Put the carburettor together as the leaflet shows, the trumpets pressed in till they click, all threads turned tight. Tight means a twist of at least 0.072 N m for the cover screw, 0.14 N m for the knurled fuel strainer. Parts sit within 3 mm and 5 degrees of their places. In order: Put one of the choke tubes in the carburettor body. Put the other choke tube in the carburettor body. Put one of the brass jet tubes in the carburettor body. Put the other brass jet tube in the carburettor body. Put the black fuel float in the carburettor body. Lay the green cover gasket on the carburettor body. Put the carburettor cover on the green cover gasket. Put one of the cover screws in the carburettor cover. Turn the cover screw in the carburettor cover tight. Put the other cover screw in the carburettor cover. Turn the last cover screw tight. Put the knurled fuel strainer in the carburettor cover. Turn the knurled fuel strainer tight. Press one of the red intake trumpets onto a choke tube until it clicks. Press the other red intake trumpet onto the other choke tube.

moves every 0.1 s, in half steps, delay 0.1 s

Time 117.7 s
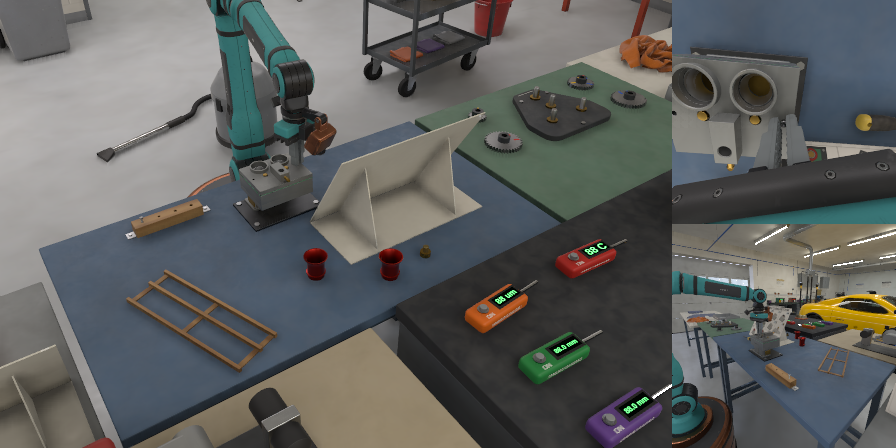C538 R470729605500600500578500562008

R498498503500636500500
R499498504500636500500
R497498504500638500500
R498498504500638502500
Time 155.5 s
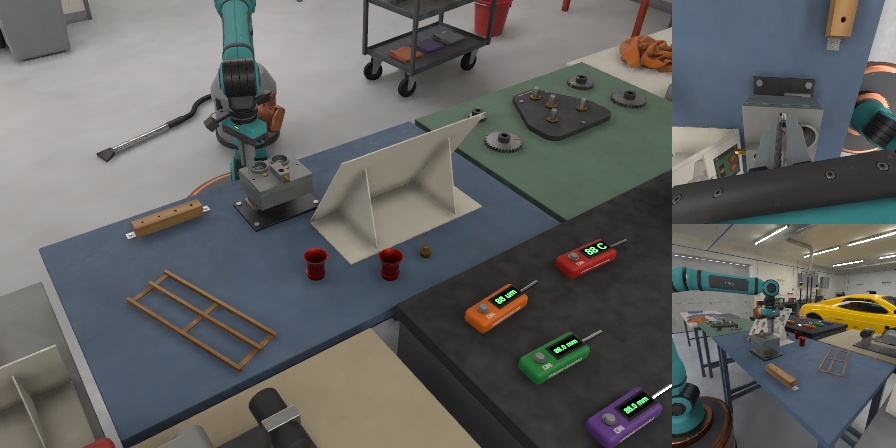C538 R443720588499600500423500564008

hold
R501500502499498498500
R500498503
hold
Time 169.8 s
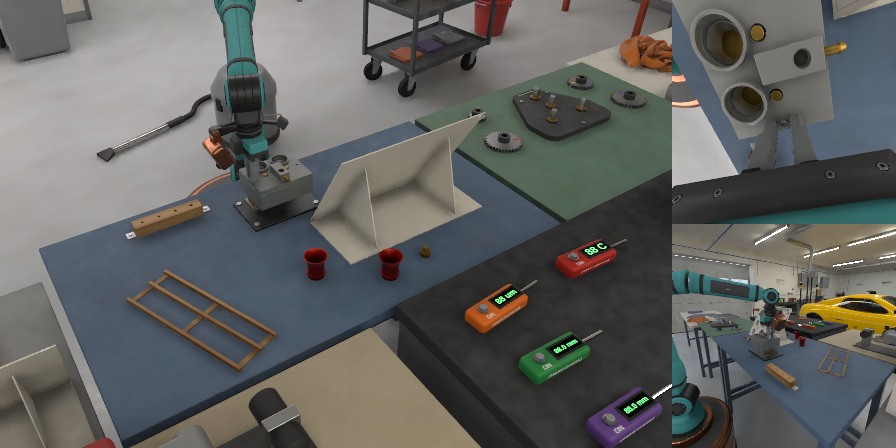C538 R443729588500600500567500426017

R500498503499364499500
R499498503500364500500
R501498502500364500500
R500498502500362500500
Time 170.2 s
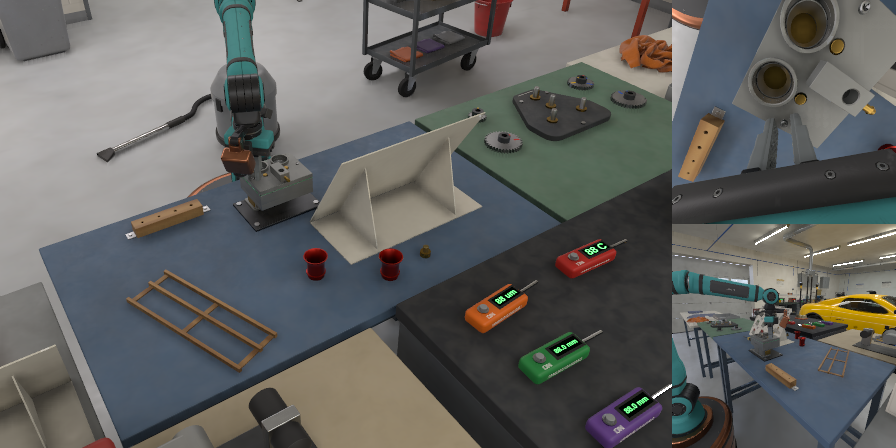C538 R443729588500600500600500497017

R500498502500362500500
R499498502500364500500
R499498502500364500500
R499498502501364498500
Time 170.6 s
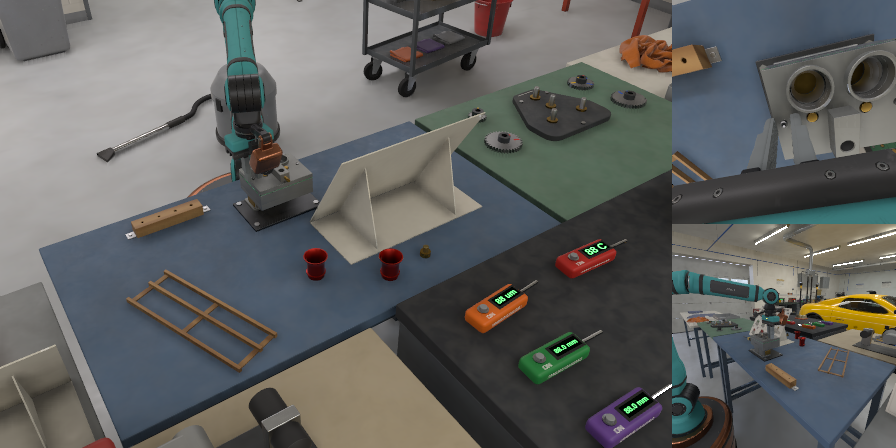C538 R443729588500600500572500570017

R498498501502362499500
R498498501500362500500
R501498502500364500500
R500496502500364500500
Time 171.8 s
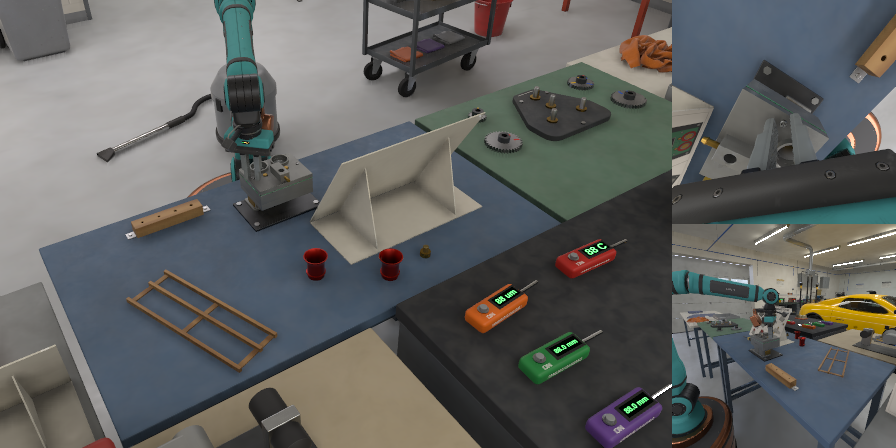C538 R443729588500600500401500516015

R498498502500600500500
R499498502500626500500
R498498501500636500500
R498498501500638500500
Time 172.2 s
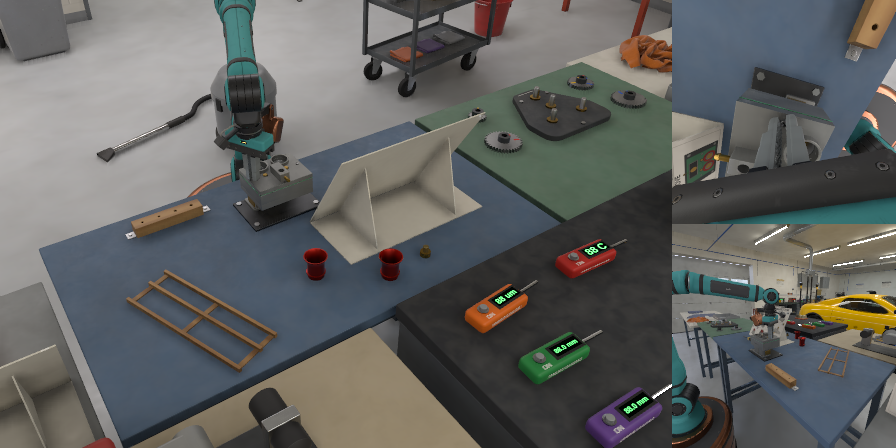C538 R443729588500600500424500564007

R499498501500638500500
R499498502500638500500
R499498502497638501500
R500498502498638502500
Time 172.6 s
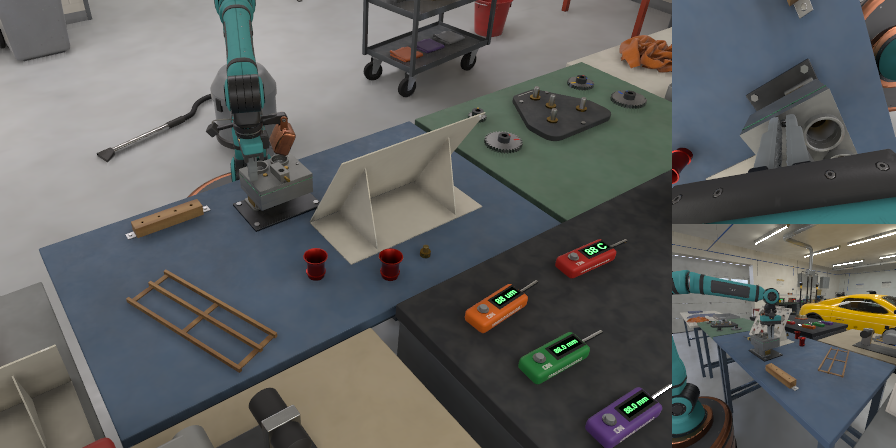C538 R443729588500600501494499600007

R498498502498638500500
R499498502500636500500
R499498503500636500500
R500498503500636500500
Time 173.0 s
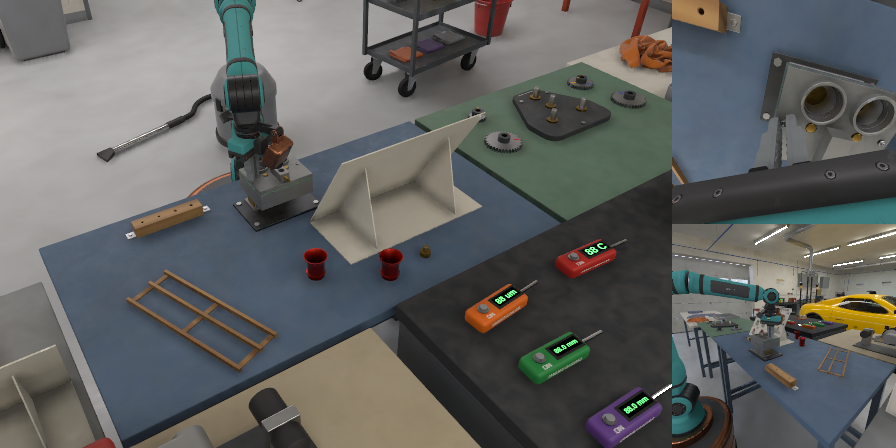C538 R443729588501600500568499574007

R499498501499638501500
R499498502499638502500
R499498502499636502500
R500498502500636500500
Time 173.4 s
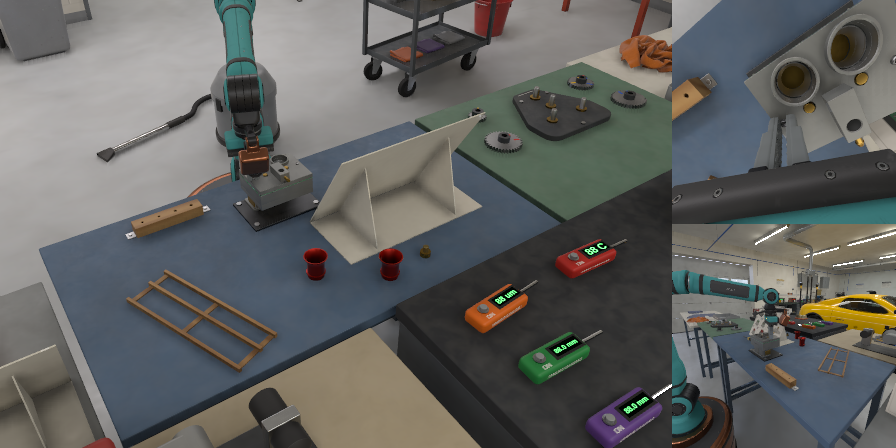C538 R443729588501600500600499502007

R498498502500636500500
R499498502500638500500
R499498503501636502500
R500498503501636502500
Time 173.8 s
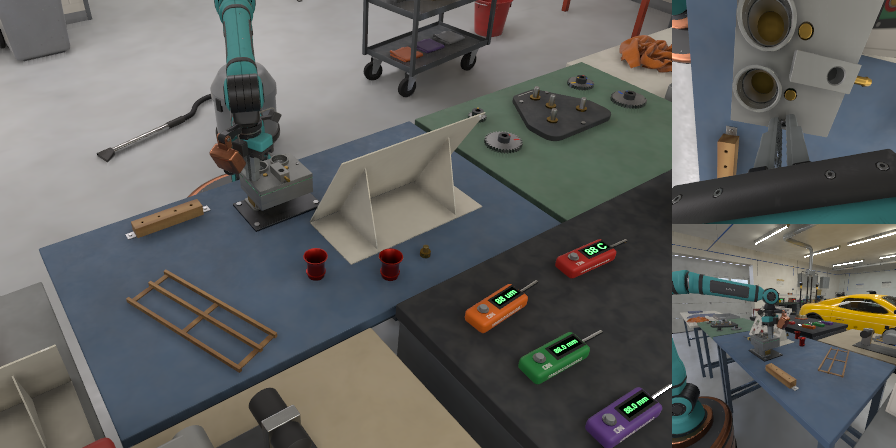C538 R443729588501600499571499430007

R500498503502636501500
R499498502500638500500
R499498502500638500500
R500498502500636500500
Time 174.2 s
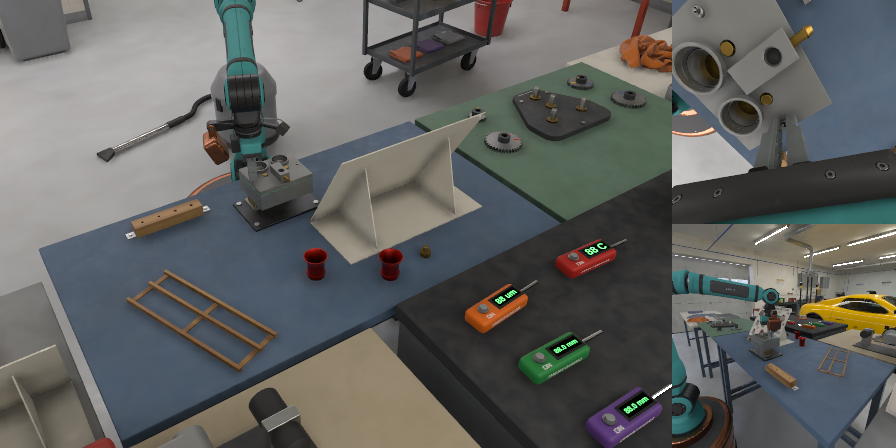C538 R443729588500600500499500400007

R500498502500636500500
R501498502500636500500
R499498503500634500500
R498498501500602500500
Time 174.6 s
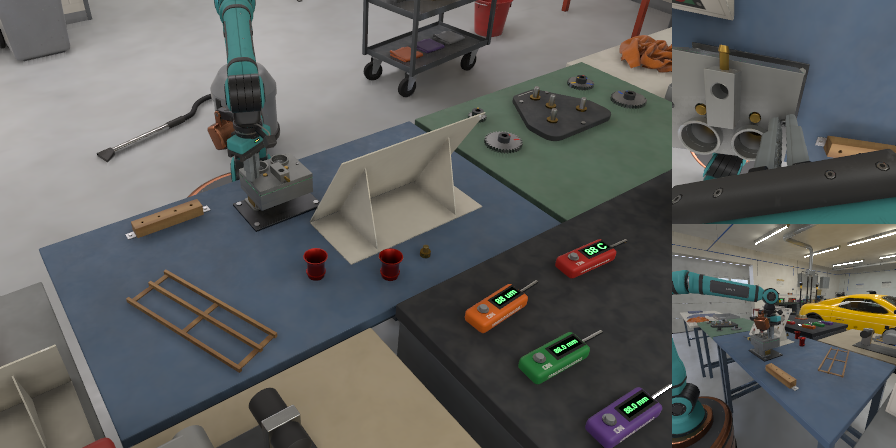C538 R443729588500600500428499431007

R499498502500558500500
hold
hold
hold
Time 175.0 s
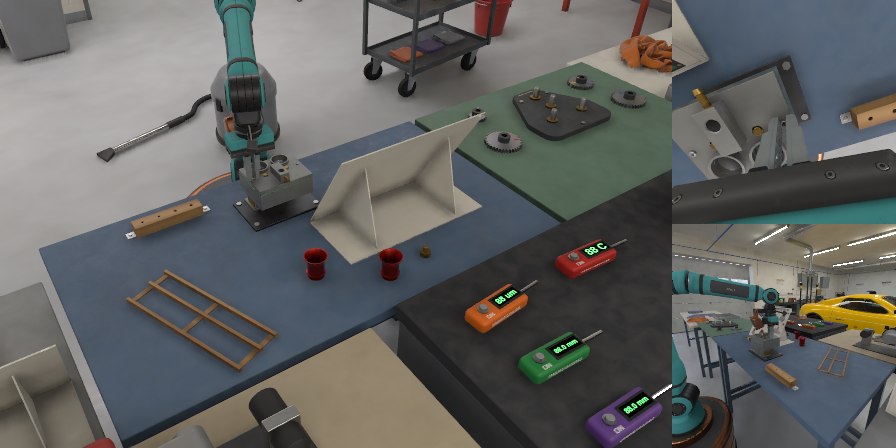C538 R443729588499600500408499460007

hold
R499498502500456500510
R499498502500410500500
R499498502500376500500
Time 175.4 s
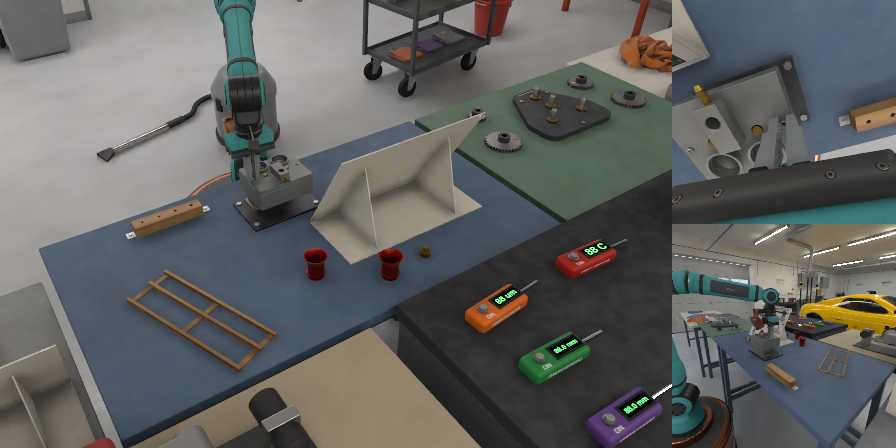C538 R443729588500600500418500442017

R499500502500366500500
R501498501500364500500
R501498502500364500500
R501498502500364500500
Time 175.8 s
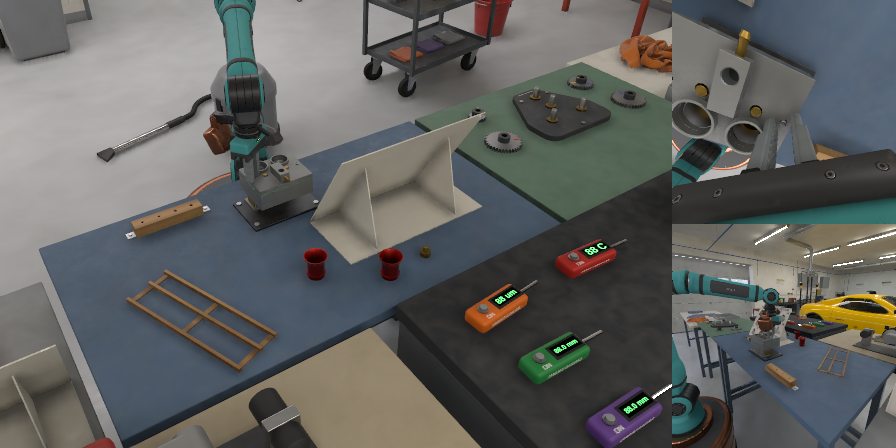C538 R443729588500600500484500401017

R500498502500364500500
R500498502500364500500
R500498502500362500500
R499498502500362500500
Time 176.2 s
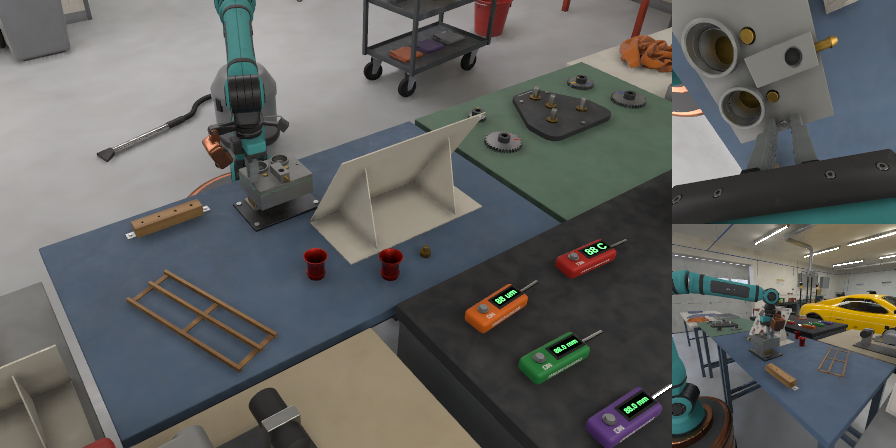C538 R443729588500600500559500420017

R499498502498362499500
R500498503499364499500
R499496503499364498500
R499496503500364500500
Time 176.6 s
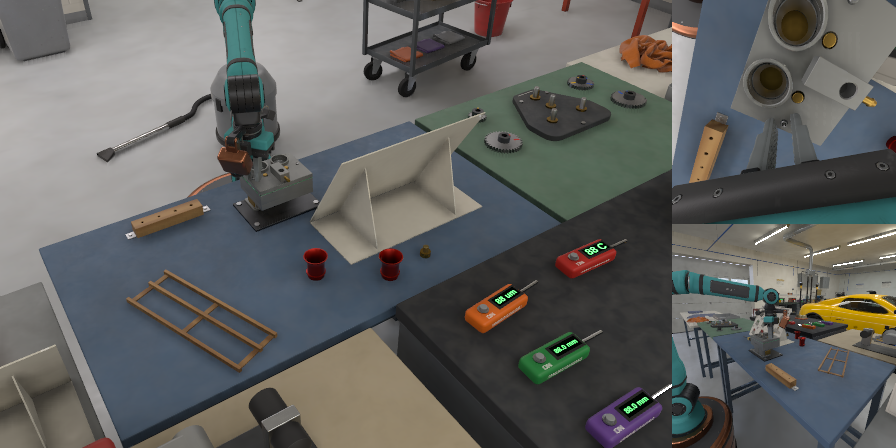C538 R443729588500600500599500487017

R500498502500364500500
R500498502500364500500
R499498502500364500500
R499498502500362500500
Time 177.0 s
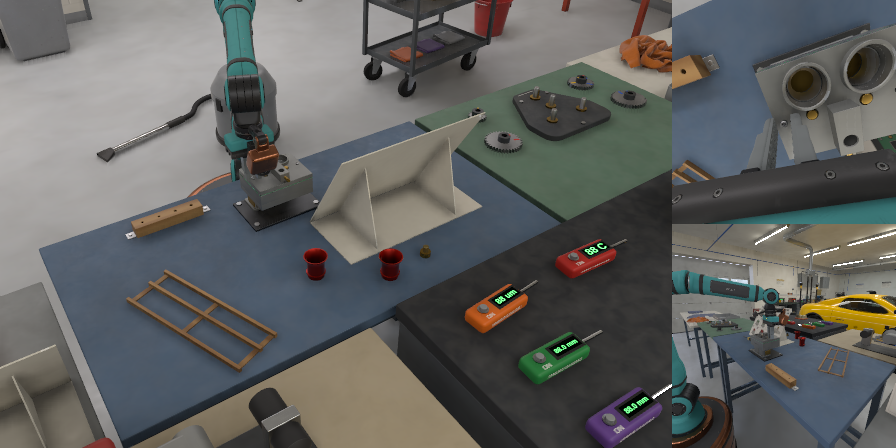C538 R443729588500600500578500562017

R499498502500362500500
R500498503502362499500
R499498503502364499500
R501498502500364500500
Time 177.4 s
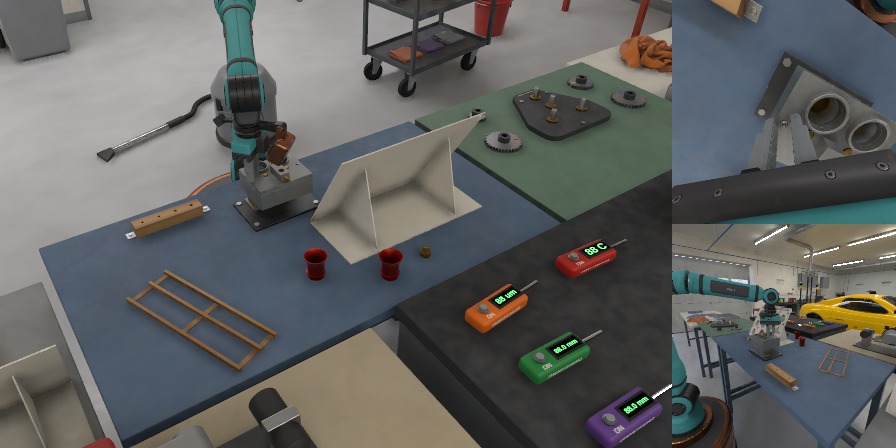C538 R443729588500600500509500600017

R500498502500364500500
R500498502500364500500
R499498502500364500500
R499498502500364500500
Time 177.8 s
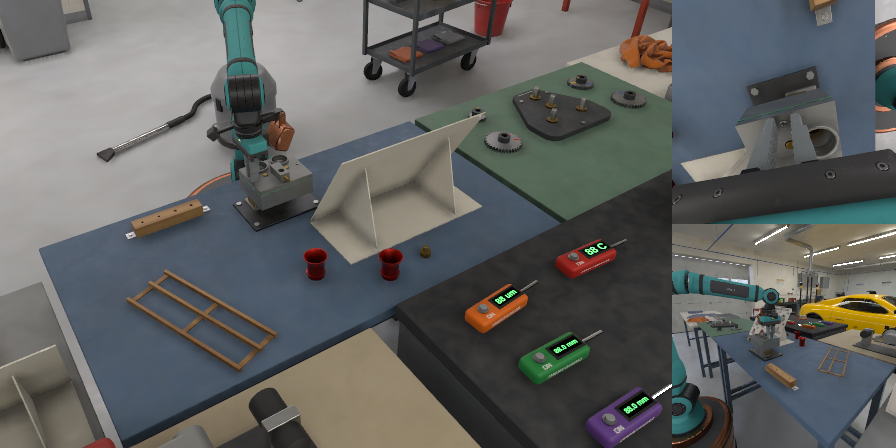C538 R443729588500600500435500576017

R499498502500362500500
R501498502500382500500
R501498502501424502500
R501498502501486502483
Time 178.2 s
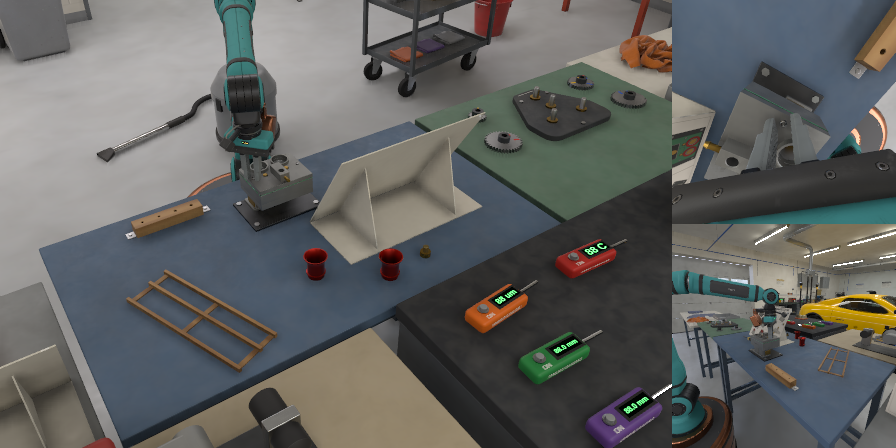C538 R443729588500600500402500517017

R500498502500552500500
R498498502500602500500
R499498502500628500500
R499498503500636500500
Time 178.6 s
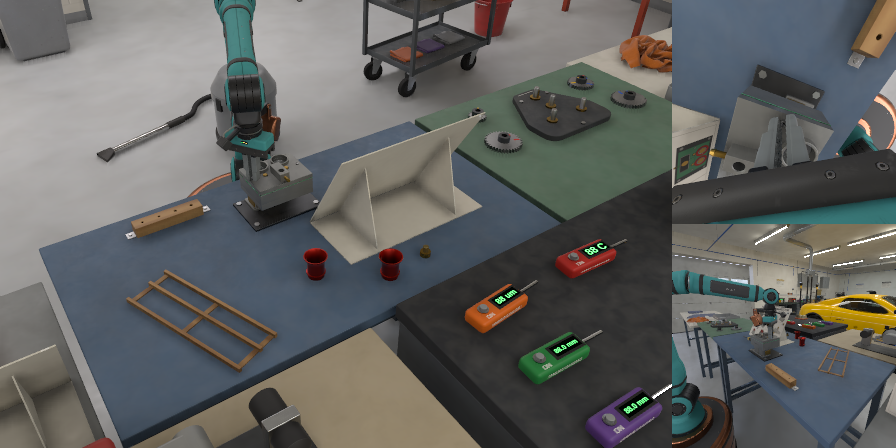C538 R443729588500600500418500557007

R498498501500636500500
R499498501500636500500
R499498502500636500500
R499498502498638499500
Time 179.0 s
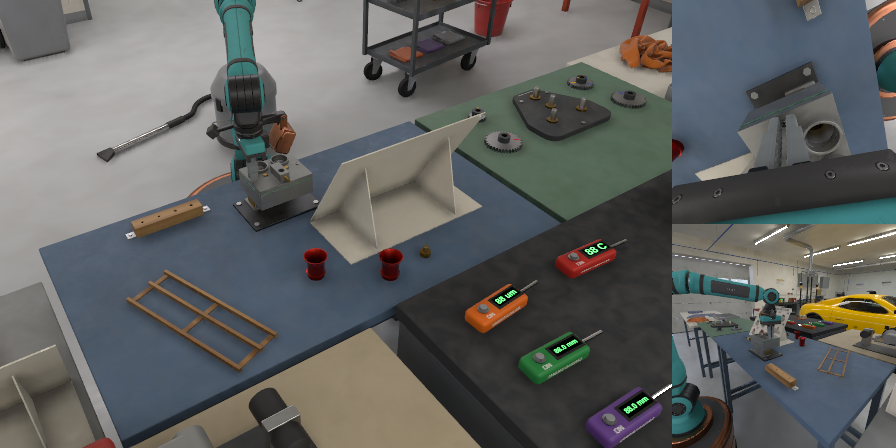C538 R443729588500600501484499599007

R500498502498638500500
R498498502498638500500
R499498502500636500500
R499498503500636500500
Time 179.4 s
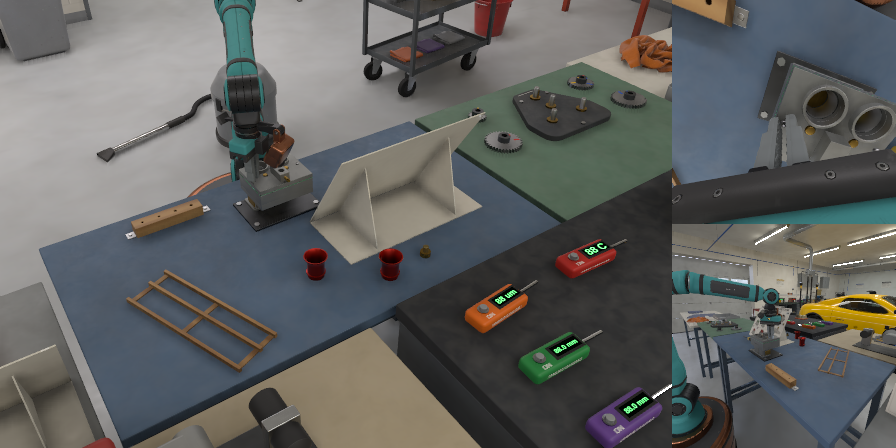C538 R443729588501600500560499580007

R500498503500636500500
R499498501499636501500
R499498502499636502500
R499498502499638502500
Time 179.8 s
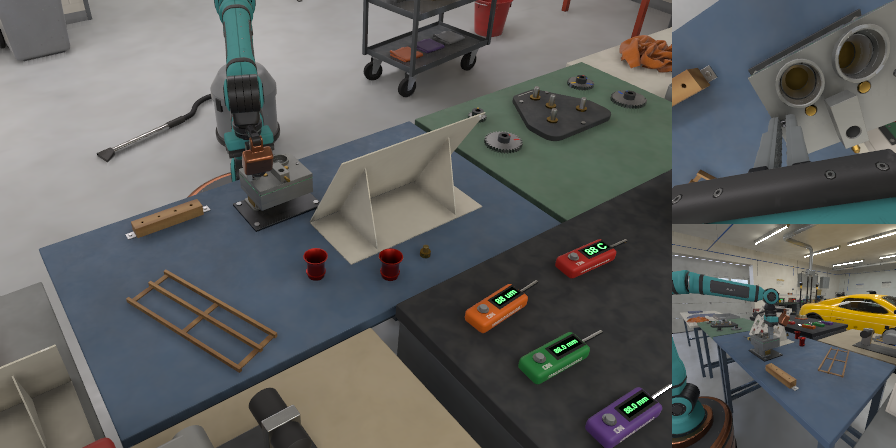C538 R443729588501600500599499513007

R500498502500638500500
R498498502500638500500
R499498502500636500500
R499498503500636500500
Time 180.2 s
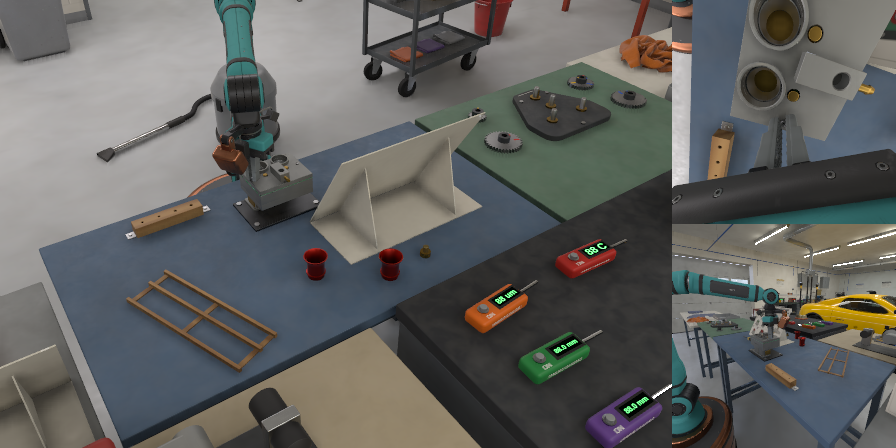C538 R443729588500600500578499437007

R500498503500636500500
R500498503502636501500
R499498502502636501500
R499498502500638500500
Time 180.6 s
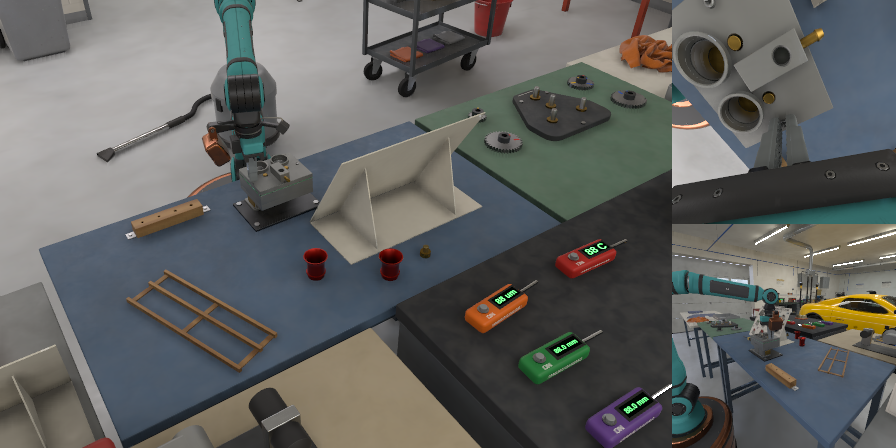C538 R443729588500600500509500400007

R500498502500638500500
R500498502500638500500
R499498503500636500500
R499498503500634500500
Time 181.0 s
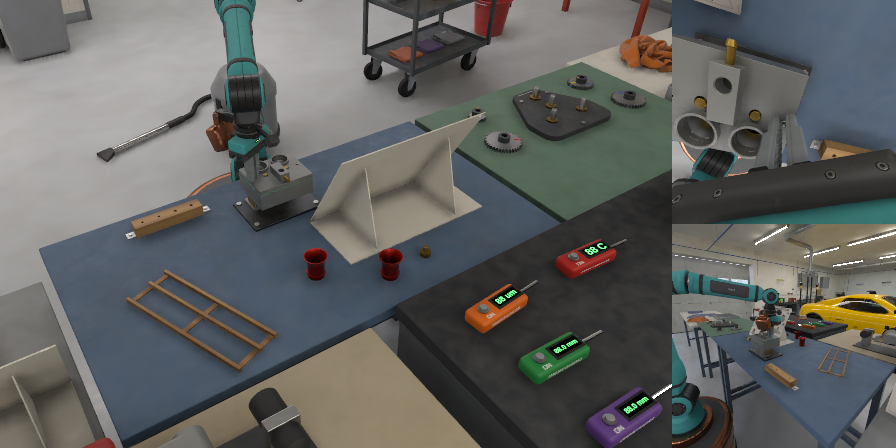C538 R443729588500600500434499425007

R498498501500600500500
R499498502500558500500
hold
hold
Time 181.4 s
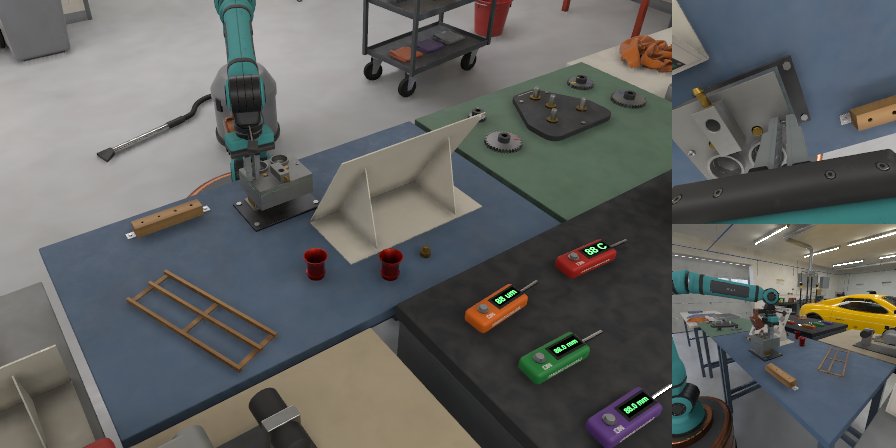C538 R443729588499600500408499460007

hold
hold
R499498502500454500510
R499498502500410500500
R499500502500376500500
